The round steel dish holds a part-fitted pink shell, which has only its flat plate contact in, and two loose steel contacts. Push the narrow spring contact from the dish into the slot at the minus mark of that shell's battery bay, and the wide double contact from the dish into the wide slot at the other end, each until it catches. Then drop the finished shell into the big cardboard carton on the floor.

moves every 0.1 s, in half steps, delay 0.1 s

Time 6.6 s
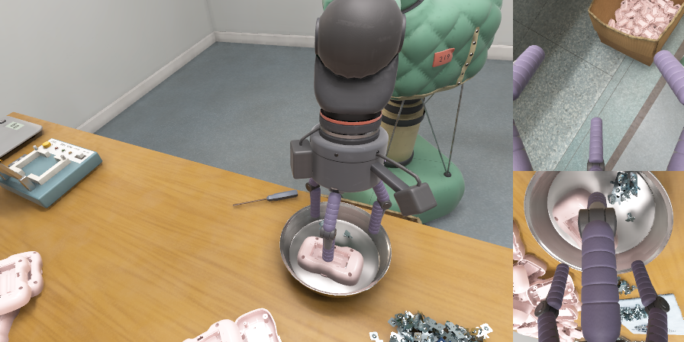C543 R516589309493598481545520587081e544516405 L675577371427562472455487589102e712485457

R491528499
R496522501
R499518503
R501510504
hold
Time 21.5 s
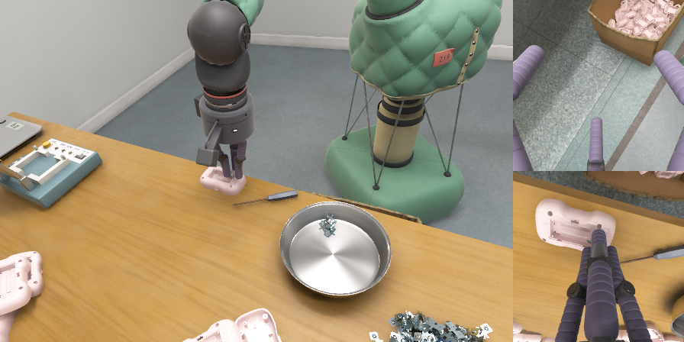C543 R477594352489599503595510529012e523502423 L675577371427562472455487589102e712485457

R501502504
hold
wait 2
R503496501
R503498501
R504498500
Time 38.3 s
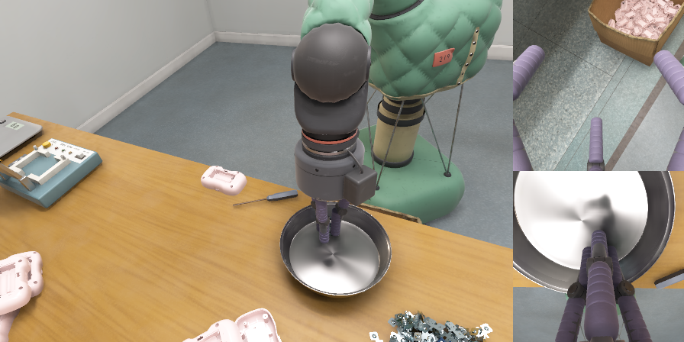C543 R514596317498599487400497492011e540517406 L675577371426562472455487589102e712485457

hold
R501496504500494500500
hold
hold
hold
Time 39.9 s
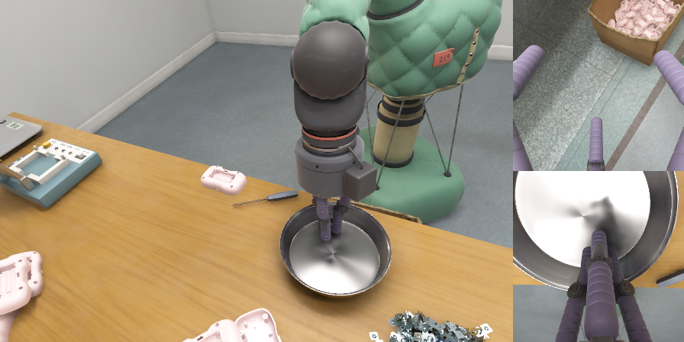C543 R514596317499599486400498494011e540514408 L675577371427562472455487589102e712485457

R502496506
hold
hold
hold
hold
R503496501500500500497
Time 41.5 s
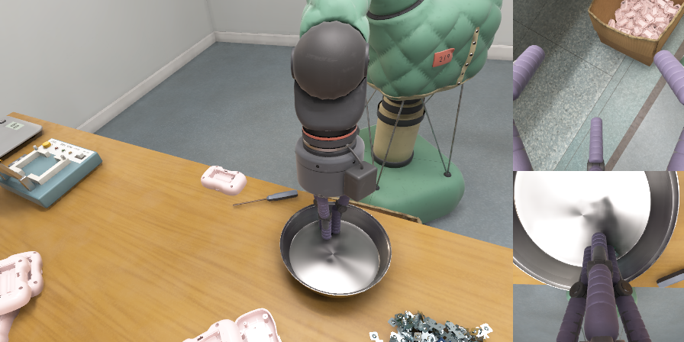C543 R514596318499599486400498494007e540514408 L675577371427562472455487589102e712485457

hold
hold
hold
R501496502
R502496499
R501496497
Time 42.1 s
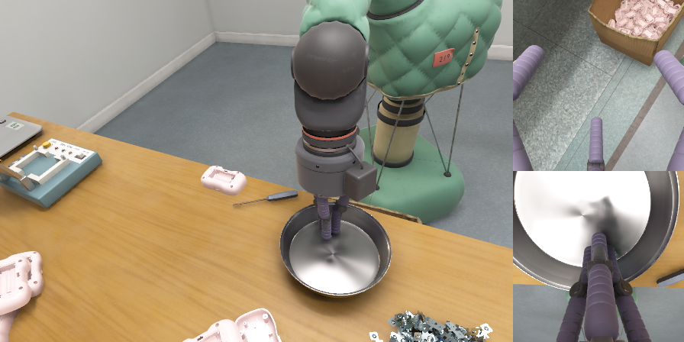C543 R514596317499599486400498494007e540514408 L675577371427562472455487589102e712485457

R500496496
hold
hold
hold
hold
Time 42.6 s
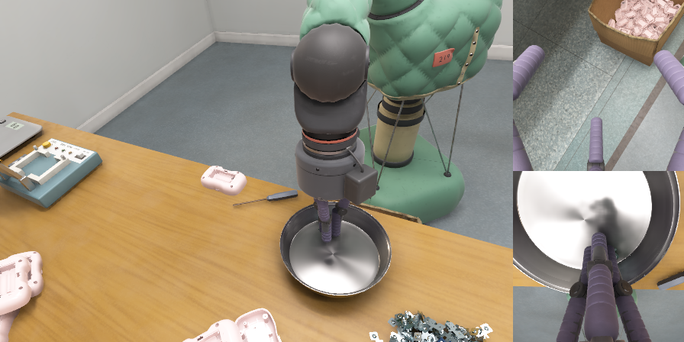C543 R514596316499599486400498494007e540516407 L675577371427562472455487589102e712485457

R501496504
hold
hold
hold
hold
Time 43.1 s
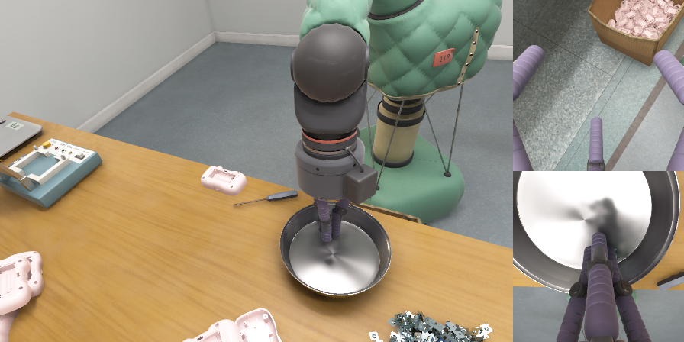C543 R514596316499599486400498494007e540516407 L675577371427562472455487589102e712485457

hold
R502496499
R501496497
R502496493
R502496493
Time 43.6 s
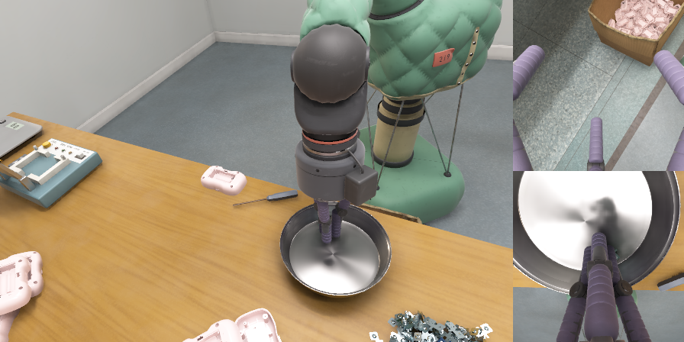C543 R514596316499599486400498494007e540517407 L675577371427562472455487589102e712485457

R502496493
R502496495
hold
hold
hold
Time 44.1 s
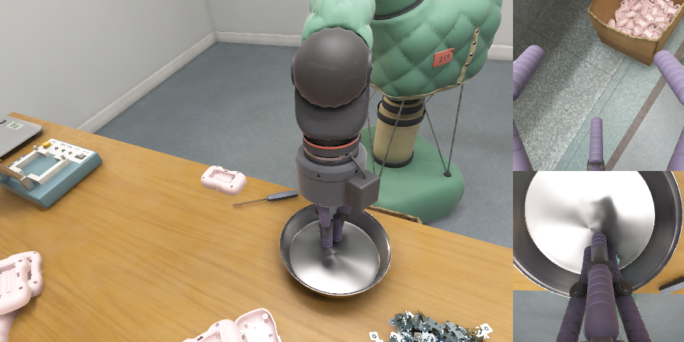C543 R514596314499599486400498494007e541521405 L675577371427562472455487589102e712485457

hold
hold
hold
hold
hold
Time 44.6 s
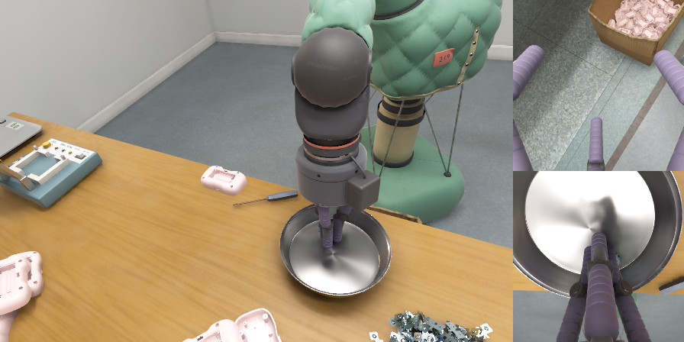C543 R514596314499599486400498494007e541521405 L675577371427562472455487589102e712485457

hold
hold
hold
hold
hold
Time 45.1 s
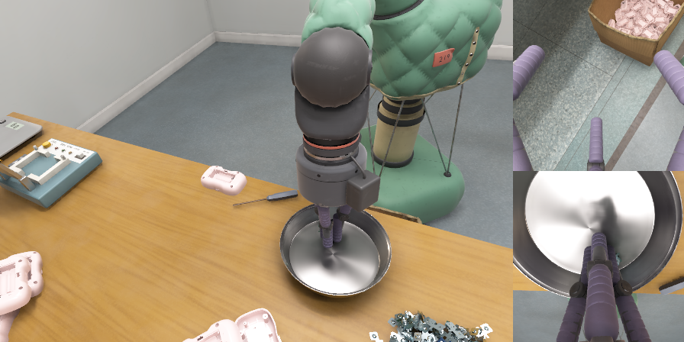C543 R514596314499599486400498494007e541521405 L675577371427562472455487589102e712485457

hold
hold
hold
hold
hold
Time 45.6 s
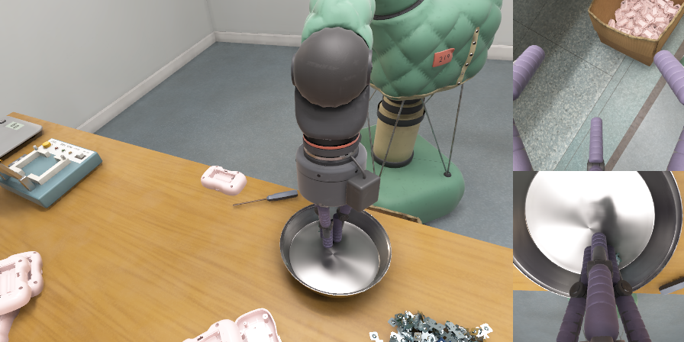C543 R514596314499599486400498494007e541521405 L675577371427562472455487589102e712485457

hold
hold
hold
hold
hold
hold
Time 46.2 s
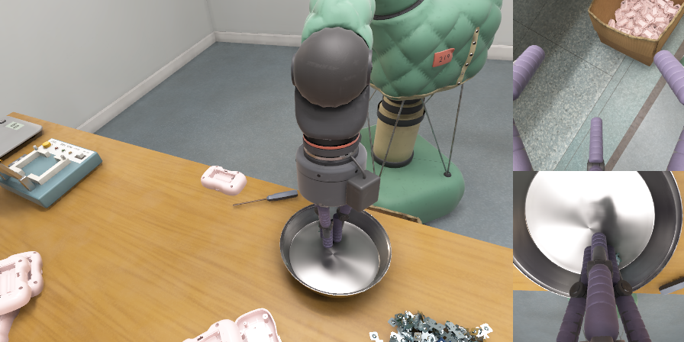C543 R514596314499599486400498494007e541521405 L675577371427562472455487589102e712485457

hold
hold
hold
hold
hold
hold
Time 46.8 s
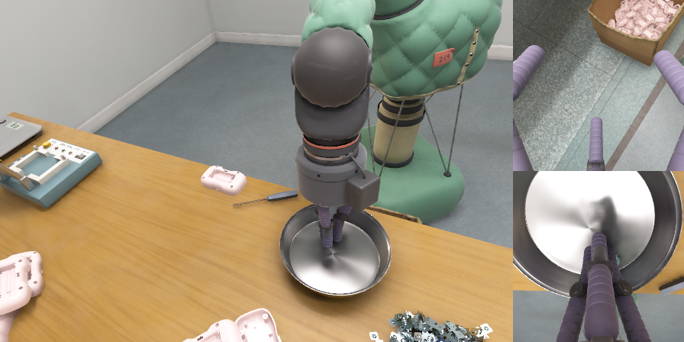C543 R514596314499599486400498494007e541521405 L675577371427562472455487589102e712485457

hold
hold
hold
hold
hold
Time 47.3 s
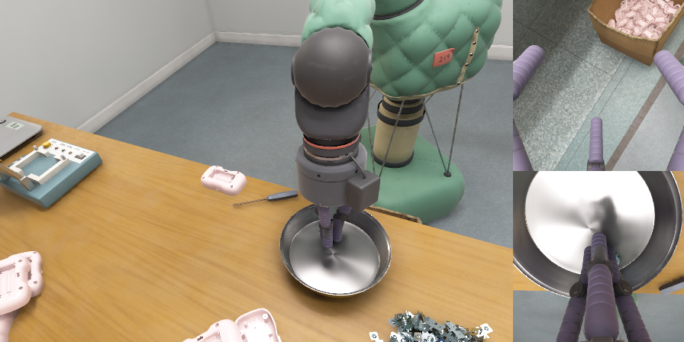C543 R514596314499599486400498494007e541521405 L675577371427562472455487589102e712485457

hold
hold
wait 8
R501496504500500500505
hold
hold
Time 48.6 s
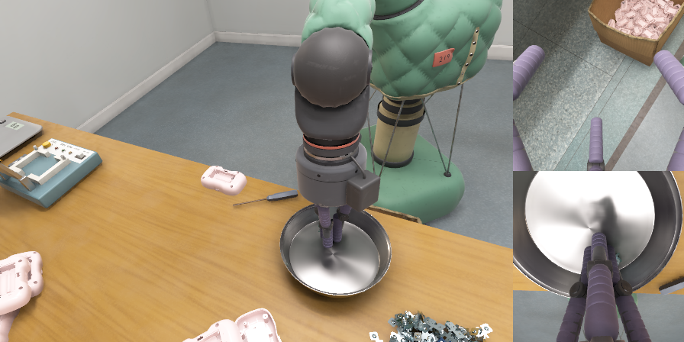C543 R514596314499599486400498494007e541521405 L675577371427562472455487589102e712485457

hold
hold
hold
R501496504500498500500
R501496504501492502500
R502496506502484506500
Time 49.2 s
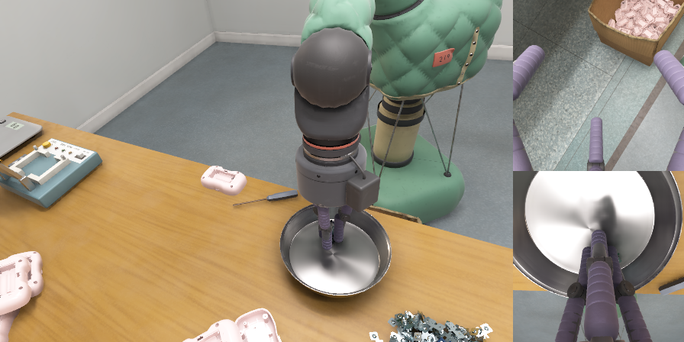C543 R514596314499599486400498493012e541521405 L675577371427562472455487589102e712485457

R504498505503474509500
R505498507503472509500
R504498505505474509500
R502498506505482507500
R502498506501488504500
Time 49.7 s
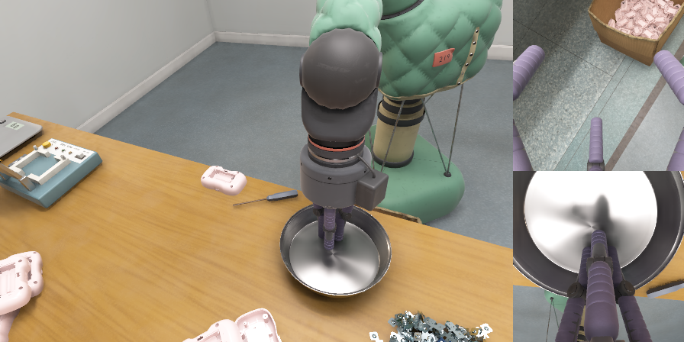C543 R514596314496599489403493476012e543522404 L675577371427562472455487589102e712485457

hold
hold
R501494504
hold
hold
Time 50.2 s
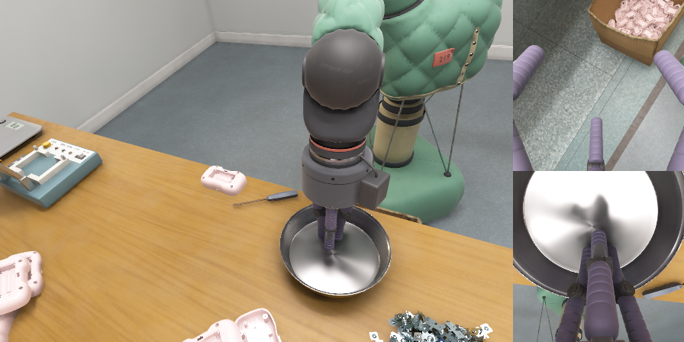C543 R514597314495599489404492473012e543522404 L675577371427562472455487589102e712485457

hold
R501496504500500500495
hold
hold
hold
hold
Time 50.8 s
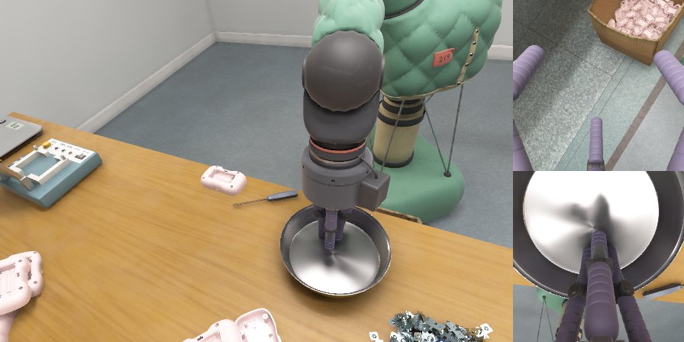C543 R514597314495599489404493473006e543523404 L675577371427562472455487589102e712485457

hold
hold
hold
hold
hold
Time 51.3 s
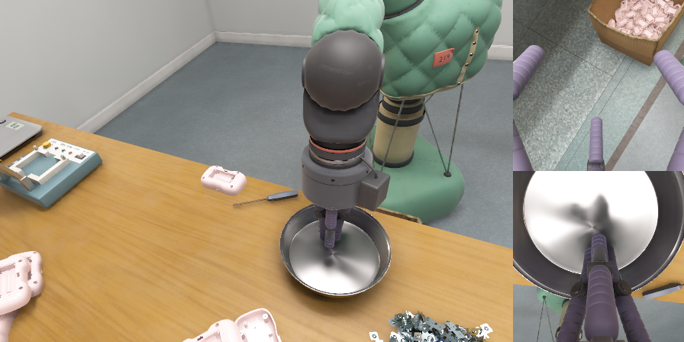C543 R514597314495599489404492473005e543523404 L675577371427562472455487589102e712485457

hold
hold
hold
hold
hold
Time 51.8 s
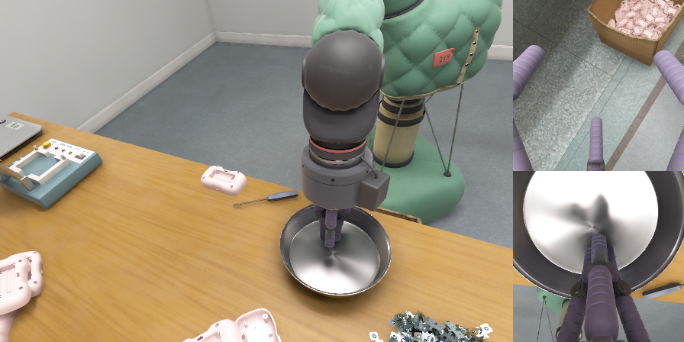C543 R514597314495599489404492473004e543523404 L675577371427562472455487589102e712485457

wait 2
R503494501
R504494499
R503488497
R504484499
R503476501
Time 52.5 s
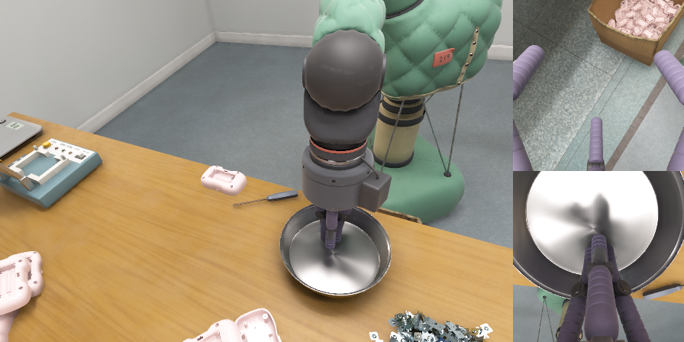C543 R515596313495599489404493473004e544525403 L675577371427562472455487589102e712485457

R503474503
R502478506
hold
hold
hold
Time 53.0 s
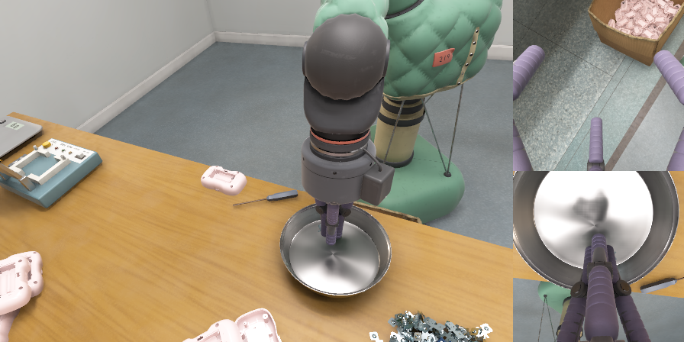C543 R515593313495599489404492473004e544525403 L675577371427562472455487589102e712485457

hold
hold
hold
hold
R503496507
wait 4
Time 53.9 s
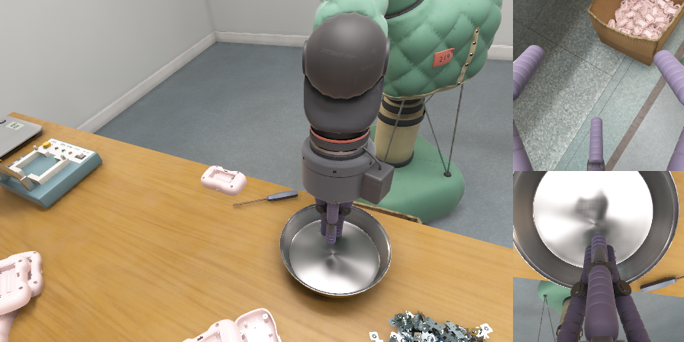C543 R515593313495599489404492473004e544524403 L675577371427562472455487589102e712485457

R499476515500510500500
R495456527500520500500
R485444540500532500500
R475450548500538500500
R465472549501544502500
R459486545501546502500
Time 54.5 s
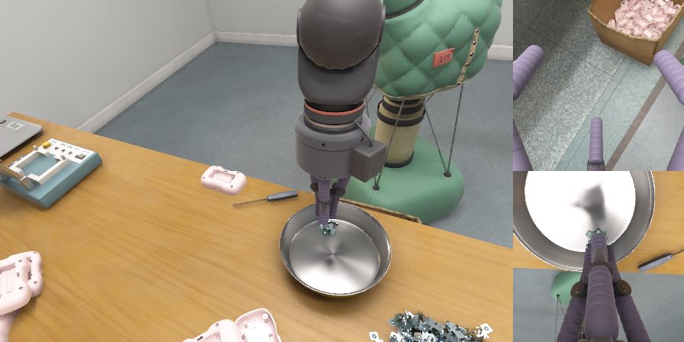C543 R512586318494599490401492488004e541511408 L675577371426561472455487589102e712485457

R457496544501546502500
R456498542500546500500
R457498544500544500500
R457496544500544500500
R455498545501546502500
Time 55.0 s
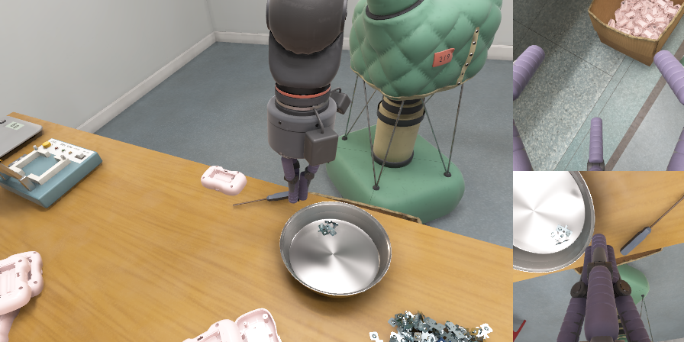C543 R503585327490599493403492522004e536504413 L675577371426562472455487589102e712485457

R457498544501546502500
R457500544501546502500
R457498544500544500500
R457498544500544500500
R454498543500546500500
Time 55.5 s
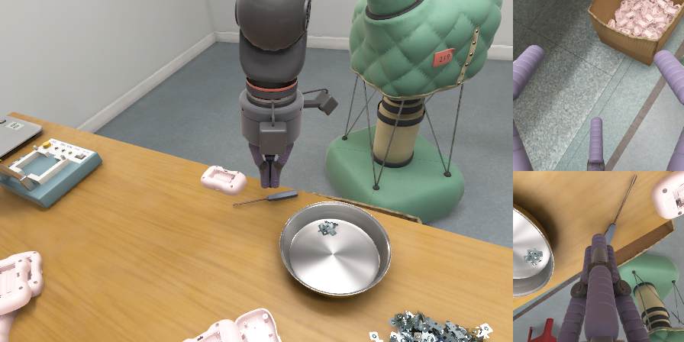C543 R493586336488599497416491553004e532501417 L675577371426562472455487589102e712485457

R456498542501546502500
R457500544501546502500
R458498543501546502500
R457498544500546500500
R457498544500546500500
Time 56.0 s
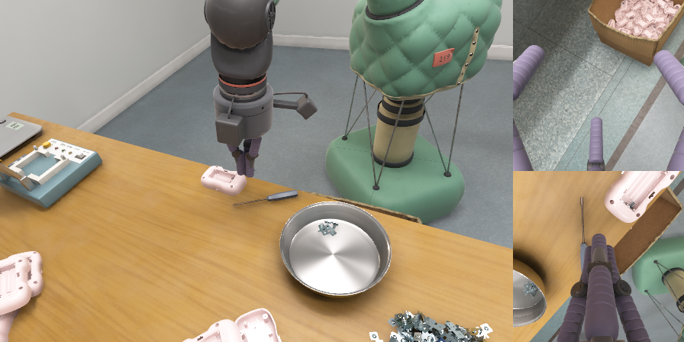C543 R484586345487599502438490578004e528500420 L675577371426562472455487589102e712485457

R456498542500544500500
R457498544501544502500
R456498542501544502500
R457498544501546502500
R458498541500546500500
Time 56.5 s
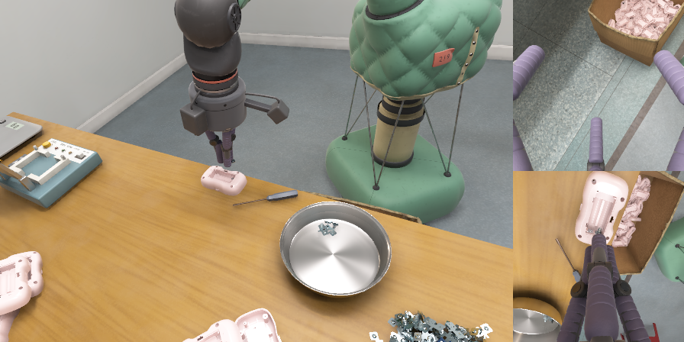C543 R474587354488599506468490594004e523501423 L675577371426562472455487589102e712485457

R457498544500546500500
R458500543500544500500
R457500544501546502500
R458500543501544502500
R456502542501544502500
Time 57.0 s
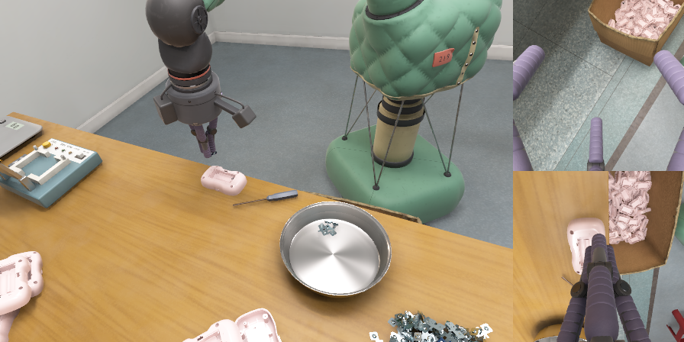C543 R464587362491599510501490599004e519503426 L675577371426562472455487589102e712485457

R458508541500542500500
R459522539500534500500
R464536535500526500500
R468546529501518502500
R474544522499512503500
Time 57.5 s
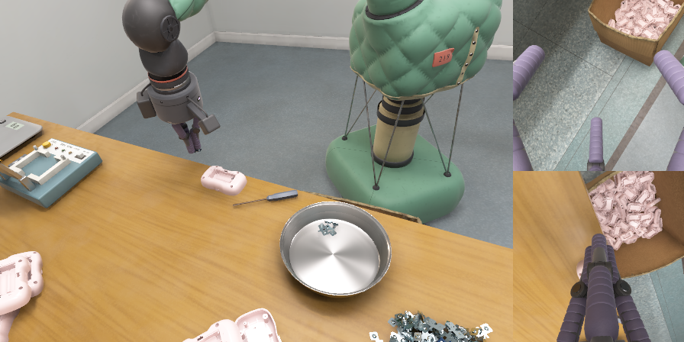C543 R455591371494599513530490595004e514509428 L675577371427562472455487589102e712485457

R485530516
hold
R500500504500500500500
R501496502
hold
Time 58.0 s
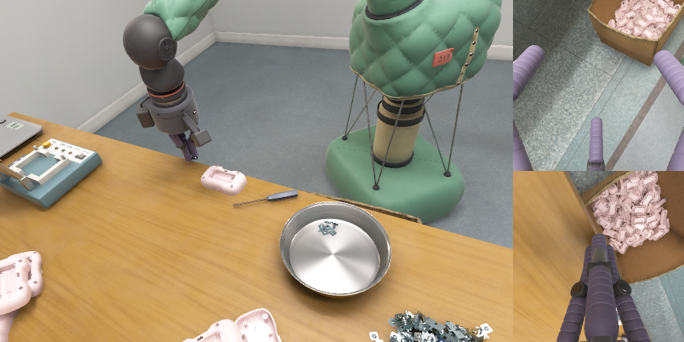C543 R452598373493599513535490593004e512513429 L675577371426562472455487589102e712485457

hold
R501502502
R499506498
R499510498
R500508500500502500500
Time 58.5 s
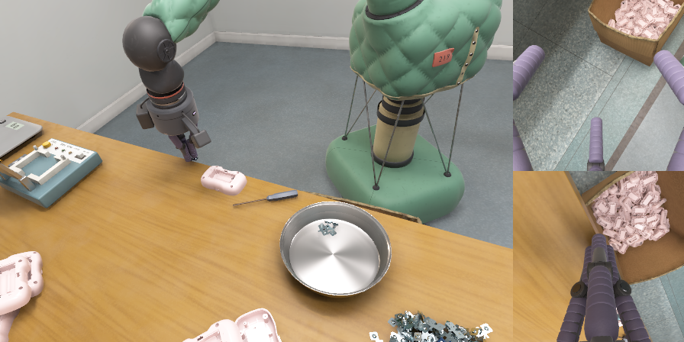C543 R451599373494599513535490593004e511514428 L675577371426562472455487589102e712485457

R501504502
hold
hold
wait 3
R503498501
hold
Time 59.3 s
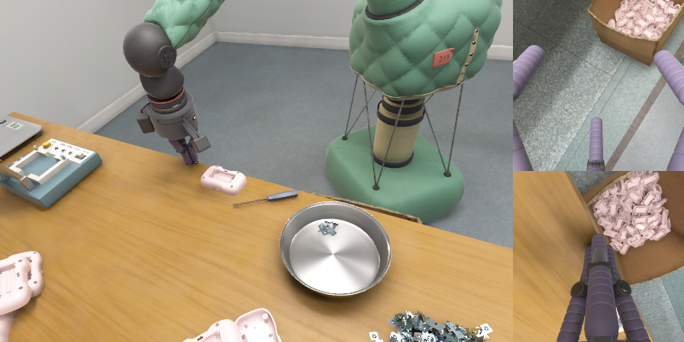C543 R451600373494599513536490593004e511516428 L675577371427562472455487589102e712485457

hold
R501498502500500500504
hold
R501490502498498501500
R502478499496498501500
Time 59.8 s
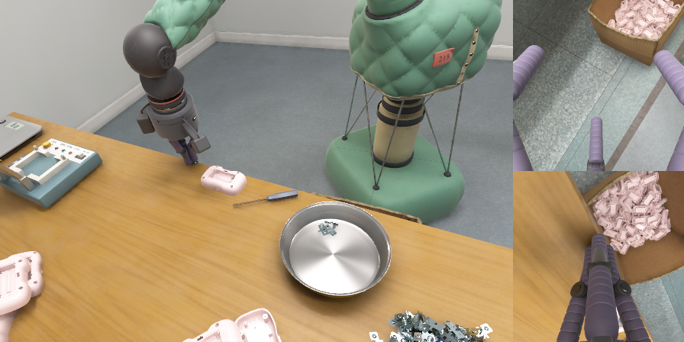C543 R451600373494599513536490593008e511517428 L675577371427562472455487589102e712485457

R503468501490496502500
R505470502479494501500e498428529
R505476509468492501500
R507478512460490500500
R507482514455490500500
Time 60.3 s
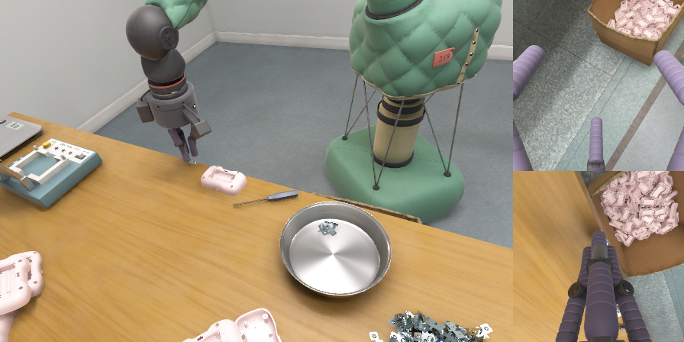C543 R452596373493600500532502595010e511505432 L675577371426562472455487589102e712485457

R510484515453490500500
R510488515452492498500
R511490517454492496500
R513494517453494494500
R511498517453498494500
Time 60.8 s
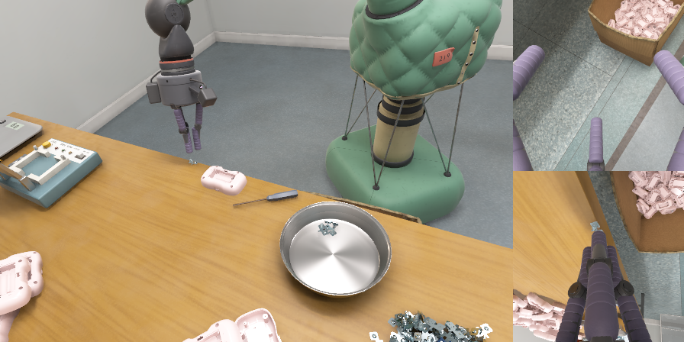C543 R454594376495594466525534591010e511490445 L675577371426562472455487589102e712485456

R511500519453502494500
R511504519453504494500
R511504517453506494500
R509506514453508494500
R509506512453512494500
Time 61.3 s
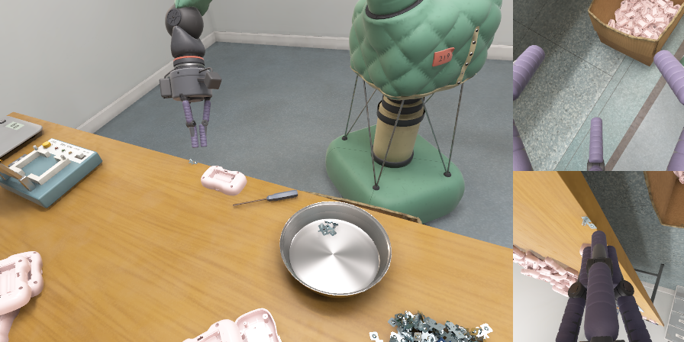C543 R456596379498578437529561574010e509487454 L675577371426562472455487589102e712485456

R508508510455514493500
R507510508455516493500
R506510504456518495500
R506510504457522495500
R504510505457524495500
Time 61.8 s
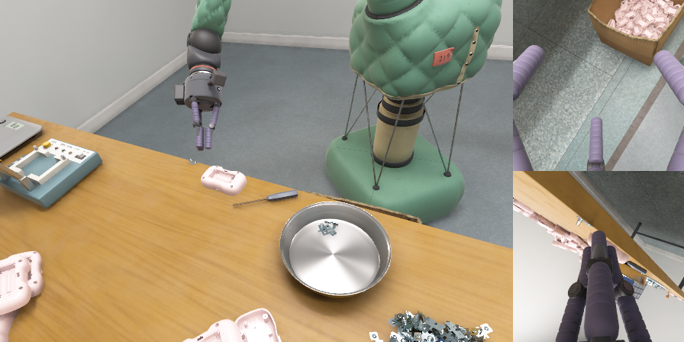C543 R458599380493553416539579547010e507494458 L675577371426562472455487589102e712485456

R503510503458524496500
R503510501459524498500
R503510497461526499500
R501508497461528499500
R502508495461528499500e492562478 Le499504498
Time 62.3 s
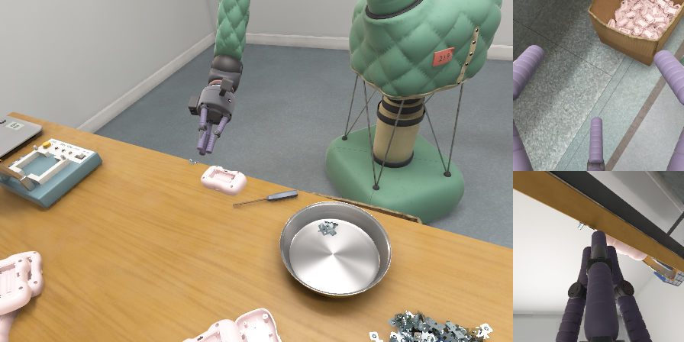C543 R458601380477527406547587514010e505505458 L675577371427562472455487589102e712485456

R500506496462528501500
R499506492465526502500
R496504489471522502500
R495502487479516501500
hold
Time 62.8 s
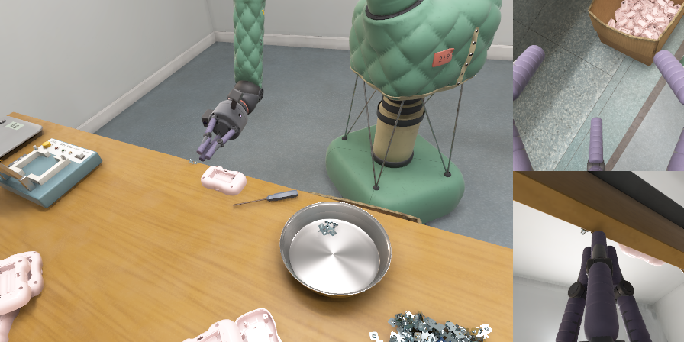C543 R458603378460503409546587483010e504518453 L675577371427562472455487589102e712485456

hold
hold
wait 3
R502496499
hold
hold
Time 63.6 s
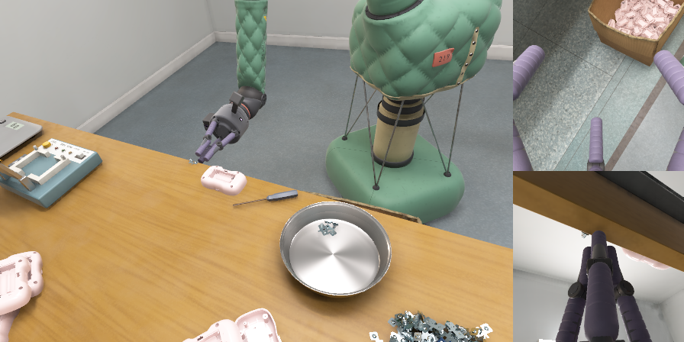C543 R457604377457500410545587479010e504521451 L675577371427562472455487589102e712485456

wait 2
R499496498498502501500
R497496493
R497496491
R495496493500502500500
R496496495
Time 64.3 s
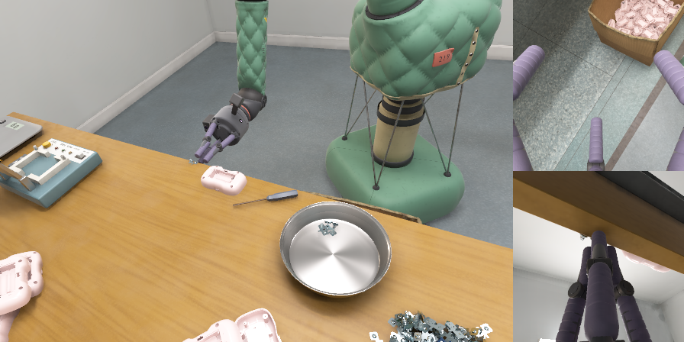C543 R457604376457500410545587478010e505521450 L675577371427562472455487589102e712485456

R497496497
R499496496
R499496496
hold
R501496502
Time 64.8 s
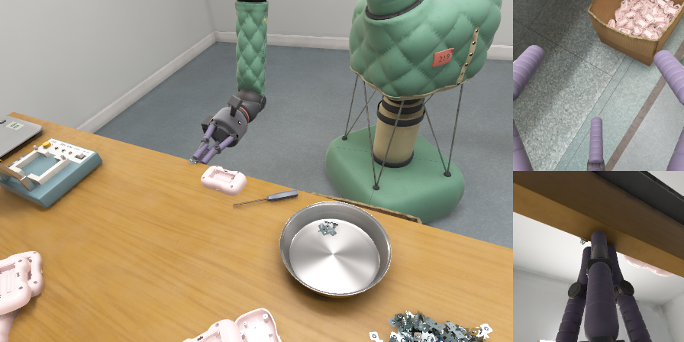C543 R456604375456500410545587478010e505522450 L675577371427562472455487589102e712485456

hold
hold
hold
hold
hold
R501494502
R500494500500500500490
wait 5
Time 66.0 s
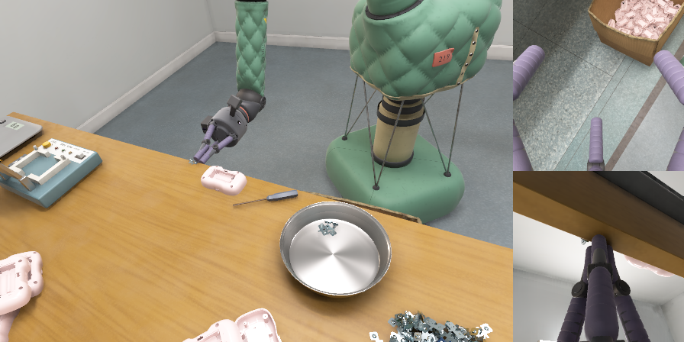C543 R456604374456500410545587478002e505521450 L675577371427562472455487589102e712485456

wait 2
R501482504
R501470504501498502500
R501464504508492504500
R501470504515484507500
R501476502522476509500
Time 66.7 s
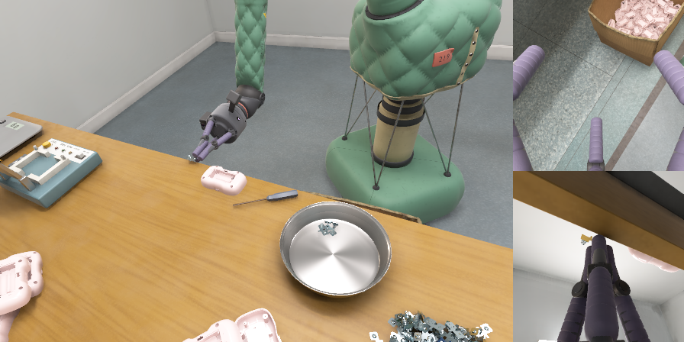C543 R456601375457501410544587480002e505518451 L675577371426562472455487589102e712485456

R499480503528470511500
R500480500530466512500
R502482499531464514500
R503480497531464514500
R503482497531466514500
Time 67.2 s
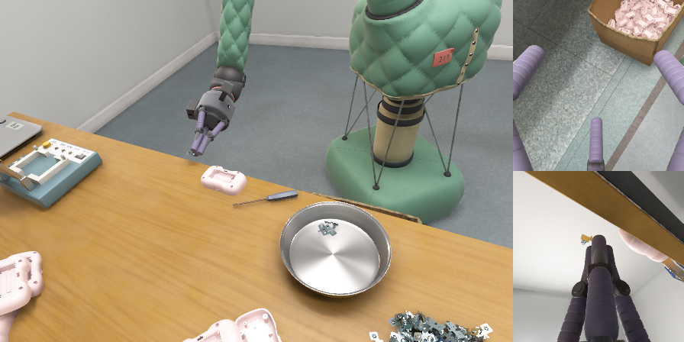C543 R456597374476516404539592506002e504509455 L675577371426562472455487589102e712485456

R503482497532466516500
R504482494530468519500
R504482492530468519500
R507482491532468518500
R507482491532468518500
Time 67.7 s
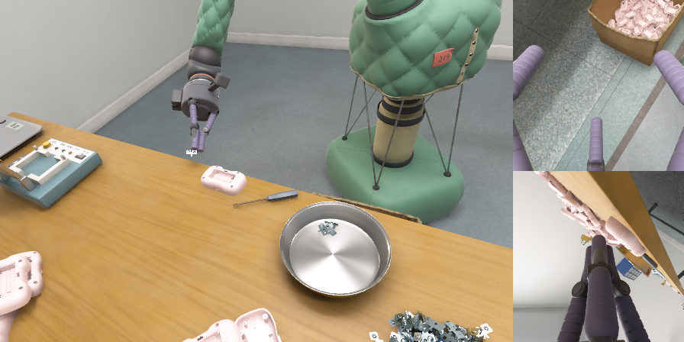C543 R457594373497536407522591535002e504502456 L675577371426562472455487589102e712485456

R509482490533470520500
R509484490533472520500
R510486488533472520500
R510486488533472520500
R514488486534474522500
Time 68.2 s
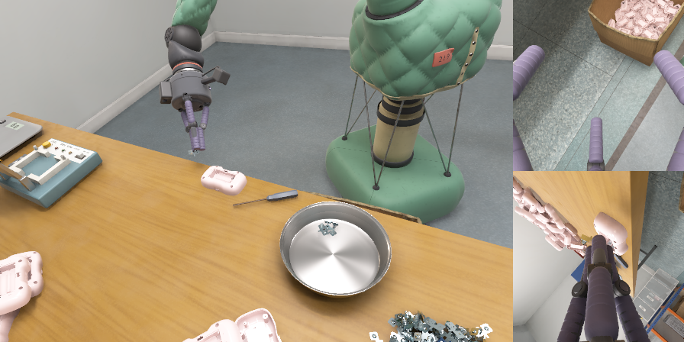C543 R458591370510558419499581558002e506495454 L675577371427562472455487589102e712485456

R514488486536476521500
R516490486536476523500
R514490486536478523500
R514492486538478522500
R513492484538482522500
